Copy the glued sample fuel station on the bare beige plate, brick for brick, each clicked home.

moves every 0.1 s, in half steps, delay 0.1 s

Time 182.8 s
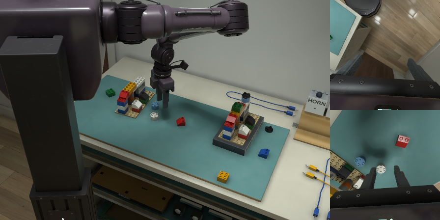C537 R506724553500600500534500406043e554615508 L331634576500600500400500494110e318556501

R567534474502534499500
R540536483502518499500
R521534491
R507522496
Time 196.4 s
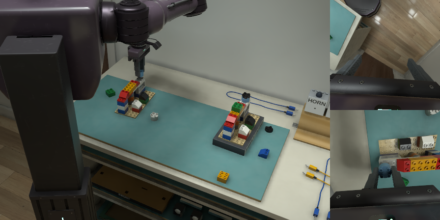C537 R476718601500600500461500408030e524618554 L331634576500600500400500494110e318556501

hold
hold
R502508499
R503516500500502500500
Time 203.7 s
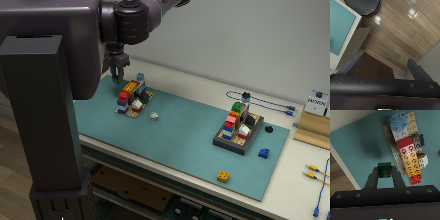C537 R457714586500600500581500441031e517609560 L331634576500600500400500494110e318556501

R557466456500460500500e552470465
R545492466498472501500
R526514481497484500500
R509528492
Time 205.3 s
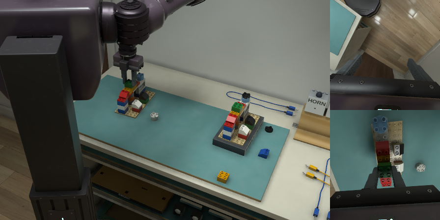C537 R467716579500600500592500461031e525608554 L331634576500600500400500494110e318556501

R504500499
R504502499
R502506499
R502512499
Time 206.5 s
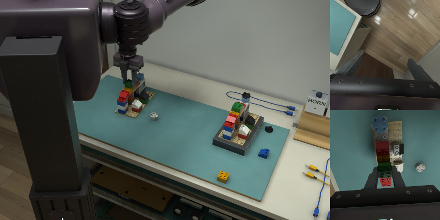C537 R467716579500600500592500461031e525609554 L330634576500600500400500494110e318556502

R500500503
R497500497
R495502494
R501502494
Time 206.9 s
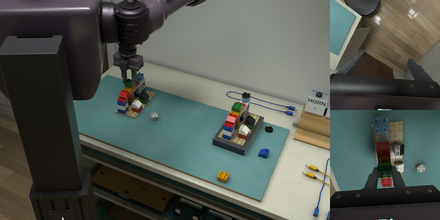C537 R466716579500600500592500461031e525609554 L331634576500600500400500494110e318556501

R506500498
R504498499
R500498503
R498500501
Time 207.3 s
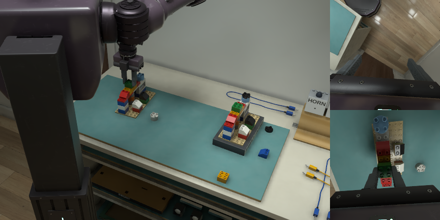C537 R467716580500600500592500461031e525609554 L331634576500600500400500494110e318556501

R500504497
R501508494
R501514494
R502516493
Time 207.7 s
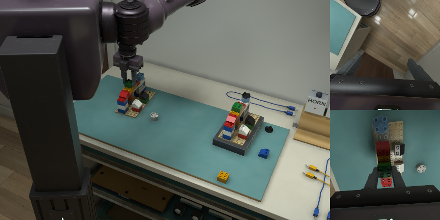C537 R467717580500600501592500461031e525609554 L331634576500600500400500494110e318556501

R503516495
hold
hold
hold
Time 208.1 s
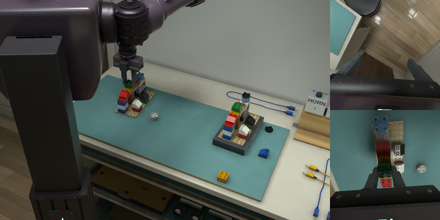C537 R467717580500600500592500461031e525609554 L330634576500600500400500494110e318556501

R501508494498500501510
R501500494498500501512
R501498494
hold
hold
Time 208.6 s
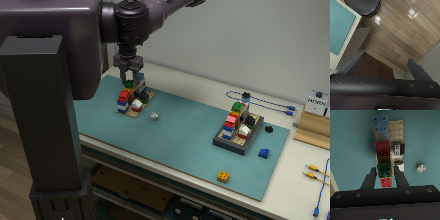C537 R467717580500600500592500461043e525609554 L331634576500600500400500494110e318556501

R500496497
R500482500
R502464499500500500495e505478496
R513454494e515470487
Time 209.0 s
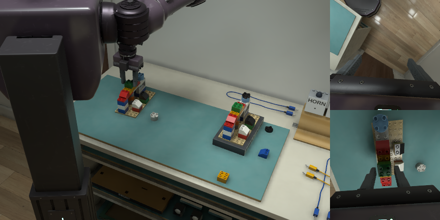C537 R466714580500600500592500461043e526607553 L331634576500600500400500494110e318556501

R528454490500502500500
R552466481500512500500
R575480475500526500500
R600490470500544500500
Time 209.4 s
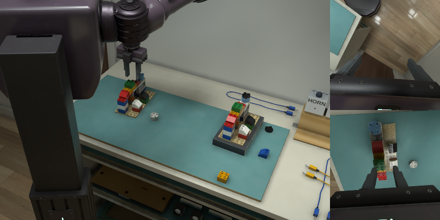C537 R475706577500600500589500455038e536604544 L330634576500600500400500494110e317556501

R613496467500558500500
R620498464499564498500
R619498465499564498500
R619498465500566500500
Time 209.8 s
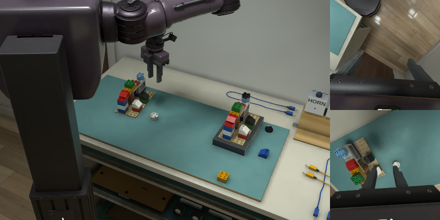C537 R500705570500600500562500421038e551608520 L331634576500600500400500494110e318556501

R617498464502566499500
R617498464500564497500
R620500464499564498500
R619500465500564500500
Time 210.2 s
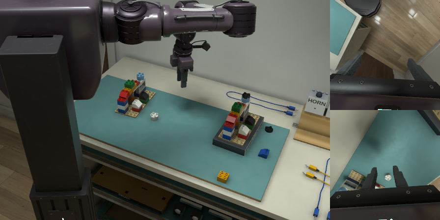C537 R526705562500600500517500401038e555613496 L331634576500600500400500494110e318556501

R617500464499566498500
R617498464499566498500
R617498464499566498500e498498466
R617500464499564498500e498486476
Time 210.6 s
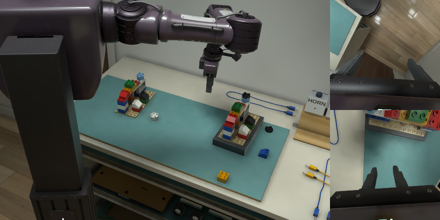C537 R549705556499600500473500404038e555614485 L331634576500600500400500494110e318556501

R619500465500564497500
R619502465500564497500
R614512466502564499500
R606536468502560499500
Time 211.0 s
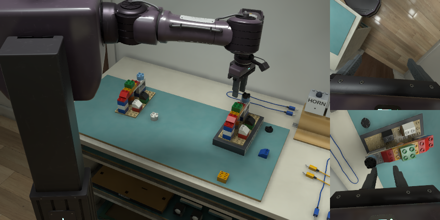C537 R579706547499600500426499433038e554612482 L331634576500600500400500494110e318556501

R595560471499552498500
R581574475499538498500
R566576480500524497500
R549566484500512497500
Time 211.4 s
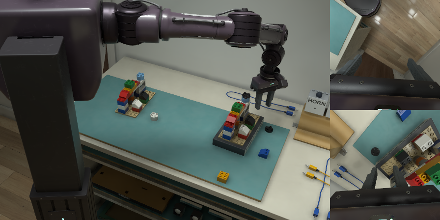C537 R599720541499600500407499463038e555613495 L331634576500600500400500494110e318556501

R532554489
R515546493
R503538495
R497520497
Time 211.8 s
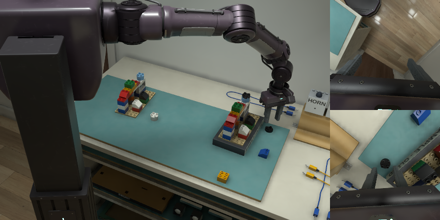C537 R605732539500600499406499466038e554616506 L331634576500600500400500494110e318556501

hold
R496498498
R497498497
hold
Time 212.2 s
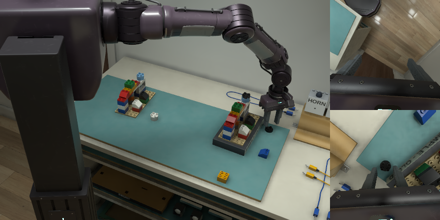C537 R605734539500600500406500466038e554616506 L331634576500600500400500494110e318556501

R498502501
R498506504
R498510501
R499514498
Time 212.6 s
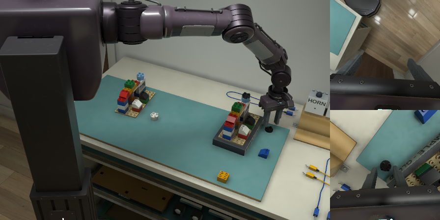C537 R605735540500600500406500466038e554617508 L331634576500600500400500494110e318556501

R499520498
R499524498
R497520500e495522509
R499512498502500499463
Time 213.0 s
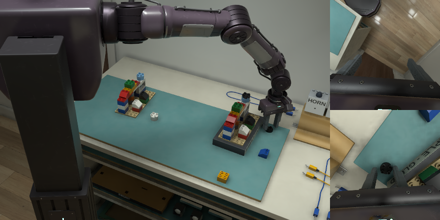C537 R605740540500600500406499466038e553620511 L331634576500600500400500494110e318556501

R499504496
hold
hold
hold
